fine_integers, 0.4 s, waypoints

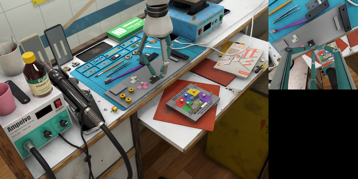R 685 -2 827, -1 0 -100, -84 -54 1, 20, tips 0 -17 200, 14 8 200, -14 8 200. Base. Camera 235 498 1339, 57 -49 -65, -70 -71 -8
68520,-240,82747,27554,-15040,-131,1986,0,-1658,19992,1383,819,19958,-1415,815,19958,0,0,0

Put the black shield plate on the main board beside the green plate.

70329,114,81779,29021,-12096,-42,1896,0,-1652,19995,1373,766,19964,-1430,813,19955,-18,-10,0
